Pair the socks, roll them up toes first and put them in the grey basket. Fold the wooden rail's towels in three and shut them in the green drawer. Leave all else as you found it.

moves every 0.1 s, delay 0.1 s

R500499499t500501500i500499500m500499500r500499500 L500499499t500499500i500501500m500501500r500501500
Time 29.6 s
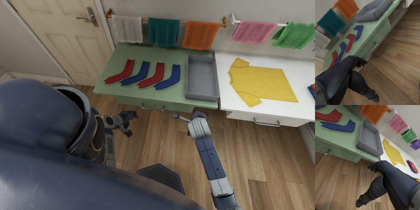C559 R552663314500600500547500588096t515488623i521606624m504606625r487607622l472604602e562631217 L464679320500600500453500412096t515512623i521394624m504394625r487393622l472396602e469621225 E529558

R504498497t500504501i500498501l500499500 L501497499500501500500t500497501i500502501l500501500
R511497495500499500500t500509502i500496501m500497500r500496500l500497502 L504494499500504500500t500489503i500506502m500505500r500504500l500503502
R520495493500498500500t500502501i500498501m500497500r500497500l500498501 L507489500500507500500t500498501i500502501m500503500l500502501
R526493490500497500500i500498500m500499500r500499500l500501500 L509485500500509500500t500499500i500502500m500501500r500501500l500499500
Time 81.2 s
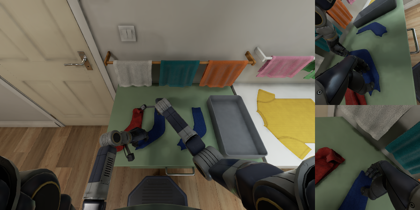C556 R505681360500600500493500600037t515521624i521573625m504574625r487574622l472575609e551626268 L481681305500600500422500438038t515480624i521427625m504427625r487426622l472424609e455629215 E500555

R500503501t500500501i500499500 L500504499t500499500i500501500
R500504501501500499500t500503500i500498500 L499505500t500497500i500502500m500501500r500501500
R500504501t500499500i500499500m500499500 L499505500t500501500i500499500
R500505501t500501500i500500501m499500500r500499500 L500504499i501500500r500501500l500501500
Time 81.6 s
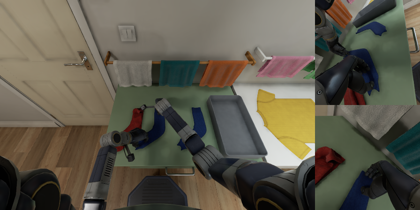C556 R505683361500600500493500600034t515523624i521571625m504573625r487573622l472575609e551626269 L480683305500600500422500438033t515477624i521429625m504428625r488427622l472425609e455629215 E500555

R500504500t500499500i500501500m500499500 L500504499i501500500
R500502500i500500499 L500503499i500501500
Ri500500499 Li499500500
R500500499
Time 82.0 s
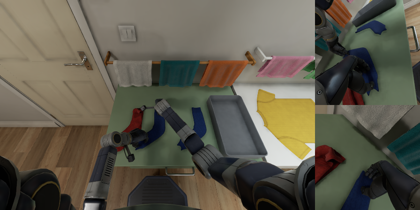C556 R505685361500600500493500600034t515522624i521572625m504572625r487572622l472575609e551625270 L480685305500600500422500438034t515478624i522429625m504428625r488428622l472426609e455629215 E500555

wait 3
L500500499
R500501499 L500501499
R500503499 L500503499
R500503499 L500504499
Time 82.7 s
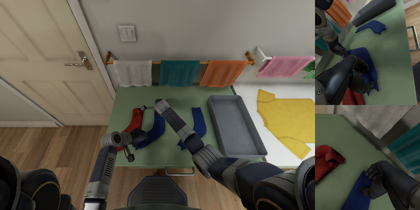C556 R505685361500600500493500600034t515522624i521572625m504572625r487572622l472575609e551625270 L480685305500600500422500438034t515478624i521429625m504428625r488428622l472426609e455629215 E500555

R501503499t500503500r500496500l500495500 L500504499
Rt501507499i500498500m500499500 L500505499
Rt501508499m500498500 L500504499t500498500i500501500r500505500l501505500
Ri500497500r500498500l500498500 Lt500493499i500503500m500501500
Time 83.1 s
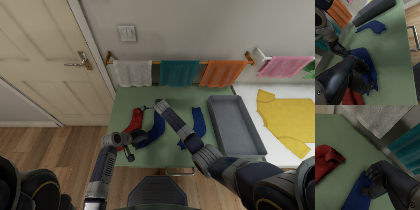C556 R505686362500600501493499600032t515524624i521571625m504571625r487569622l472571609e550625271 L480686306501600501422501438034t515478624i521429625m504429625r488428622l472426609e455629216 E500555

Rt500502500i500499500r500498500l500498500 Lt500491499i500504500
R501503498t499500500m500499500r500498500l500498500 Lm500501500r500502500l500502500
Rt499499500r500498500l501498500 L499504498t500497500m500502500r500502500l500502500
Rt499498500 Lt500501500r500503500l500503500
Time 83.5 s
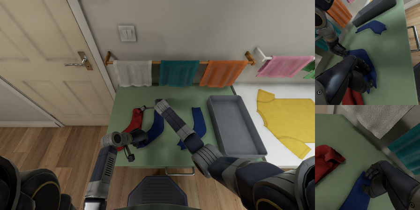C556 R505686362500600501493499600025t516529623i521569625m504569625r487566622l472568609e550625270 L480686306501600501422501438025t515471623i521431625m504430625r488433622l473431609e455629216 E500555

R501503497t499498501l500499500
R501503496t500497501r500502500l500502500 L500504498t500503501r500502500l500502500
R501503495t500497501i500502501m500501501r500501500l500501500 Lt500498500i500503500m500501500
R501504494t500505499i500497500m500499500r500499500l500499500 L500504499t501492498i500505499m500503500
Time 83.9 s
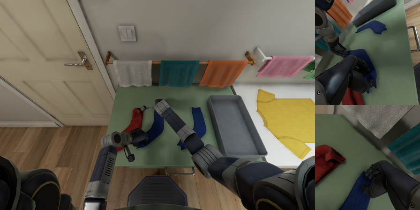C556 R505686362500600501493499600026t515528624i521569625m504569625r487566622l472568609e550625270 L480686306501600501422501438025t515472624i521432625m504432624r488436622l473434610e455629216 E500555

R501504494t501516495i500491498m500495499l500499500 L501504499t502483495i500510498m500505499r500501500l500501500
R501504494t503527490i499484496m500492498l500499500 L501504499t502479493i500512497m500507499
R501503495t503528488i499484495m500491497r500499500l500499500 L501503499t502478491i500514496m500508498r500502500l500502500
R501503495m500493499r500498500l500497500 L501503499t501486494m500506499r500503500l500503500
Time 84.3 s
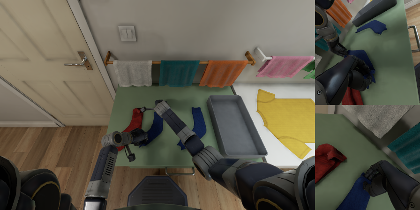C556 R505686360500600501493499600005t516543619i521561623m504564624r487565622l472567609e551626269 L481686307501600500422501438003t517457619i521441623m504437623r488437622l473435610e455629217 E500555

R501503495t502514493i500489496m500494499r500497500l500496500 L501504499t502485493i499511496m500505499r500504500l500504500
R501503495t502514494i500487496r500496500l500496500 Lt501486494l500504500
R501503495t502515493i500486496m500496499l500497500 L502504499t502483492i499514496m500504499r500503500
R501504495i500485496m500495499r500497500l500497500 Lm500504499l500502500
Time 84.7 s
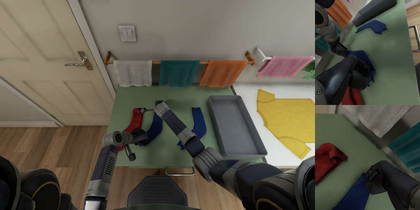C556 R505686359500600501493499600000t516549618i521561623m504558623r487561622l472563609e551626268 L481686307501600500422501438000t516455619i521441623m504442623r488441622l472439610e454629217 E500555

R501504495t502516492i499484495r500497500l500497500 L502504499t503481491i499516495m500505499r500502500l500502500
R501505494i499483494m500494498r500497500 L502504499t503479490i499517494m500505499r500502500l500502500
R501505494t503517491i499482494m500494498r500497500l500498500 L502503499t503478488m501505498r500503500l500502500
R501505494t503518491l500498500 L502503499t503477488i500518493m501506498r500503500l500503500
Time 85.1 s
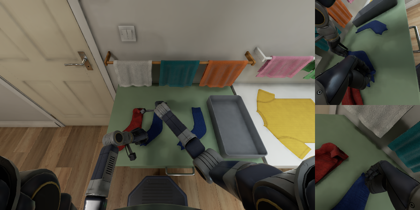C556 R505686358500600502493498600000t516550618i520561624m504557623r487558622l472560609e552627267 L482686308501600500422501438000t516455620i520441625m504445623r488443622l472442610e454630218 E500555

R501505494t503518490m501494497 L502504499i499519493
Rt503519490i499481493m501493498r500499500l500498500
Ri499480492m501493497r500498500 Lt503476487i498519492m500506497r500501500l500501500
Rt503519489 L501503499t503475487m500506497r500502500l500501500
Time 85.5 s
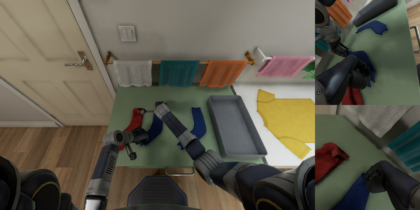C556 R505686357500600502493498600000t516550619i520561625m504556624r487555622l472557609e552627266 L482686308501600500422501438000t516455621i521442625m505445623r488446622l472445610e454630218 E500555

R502505497t503520489m500492497l501499500
Lt503475487i497519492m500507497l500501500
L501503497
Ri500479492 L501503498500500501500i498520492
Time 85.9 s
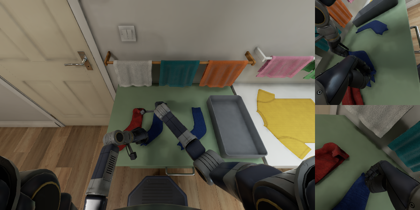C556 R505686357500600502493498600000t516550619i520561625m504556624r487554622l473556609e552627266 L482686308501600500422501438000t516454621i522442625m504445624r488448622l472446610e454630218 E500555

Rl500499500
Rr500499500 Lt504475486m501508497r500501500l501501500
hold
R500502496t503520488 L500500497t502475486l500501500
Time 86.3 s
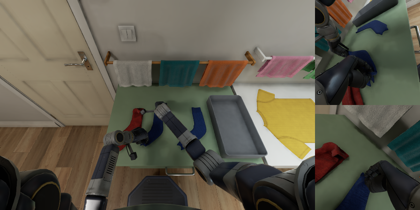C556 R505686357500600502493498600000t517550619i522560625m504555624r487553622l473555609e552627265 L482686308500600501422500437000t517454621i529445625m504445624r488449622l472447610e454630218 E500555

R500497495m501493496 L500495497i491516493m501508496r500501500
R501490496 L501488498l500501500
R501482497499501500500 L501482498t503475486i492517492m501509496
R501478497 L501479498i494520492
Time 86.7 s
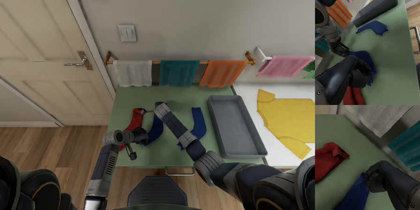C556 R505684355500600500493500600000t517550619i523560625m504555624r487553622l473555609e552628264 L482683307500600500422500438000t516452621i525444626m504445625r488450622l472447610e454629217 E500555

R501477497499500500500 L501478498499500500500i494520491
R503477498 L503477499r500501500
R504477500 L504477500t503475486m500511495l500501500
R506477500 L506478500
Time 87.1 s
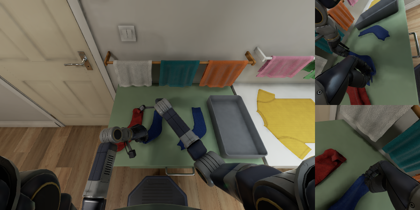C556 R506673355500600499494501600000t517550619i523560625m504555624r487553622l473555609e553628264 L483672307500600499422500438000t516452621i526444626m504445625r488450622l473448610e454630218 E500555

R508477500 L508478499i494520491
R509479499 L509479499t504475486
R509480499 L509481499i496522490
R508484499 L509484499r500501500
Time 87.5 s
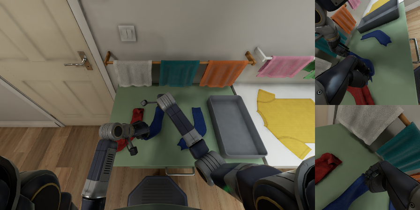C556 R509664355500600499494501600000t517550619i523560625m504555624r487553622l473555609e553628264 L486664307500600499422499437000t511452620i518442626m502443627r488451622l472449610e453630220 E500555

R507488500 L507488499t508475486
R504493499 L504493499l500501500
R502497499 L502497499
hold
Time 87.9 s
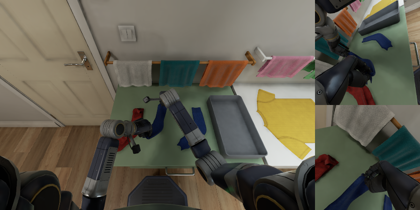C556 R511659355500600499494501600000t517550619i523560625m504555624r487553622l473555609e554628265 L489658307500600499422499437000t513451621i523444626m502444626r488451622l472449610e452631222 E500555

hold
hold
hold
hold
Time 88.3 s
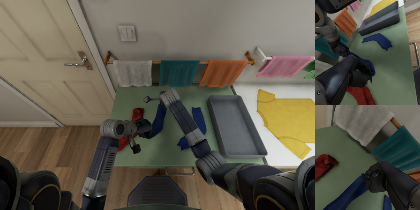C556 R512659355500600499494501600000t517550619i523560625m504555624r487553622l473555609e554628265 L489658307500600499422499438000t513451621i523444626m502444626r488451622l472450610e452631222 E500555

hold
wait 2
R505498499 L505499499
R511497499 L512498498
R518497499 L519497498
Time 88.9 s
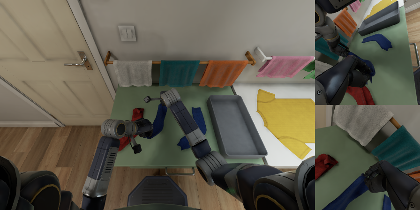C556 R513658355500600499494501600000t517550619i523560625m504555624r487553622l473555609e554628264 L491658307500600499422499437000t513451621i523444626m502444626r488451622l472450610e452631222 E500555

R523497499 L523497498
R526496499 L527496498501501500500
R528496500 L529496498
R528496500501500500500 L529497498
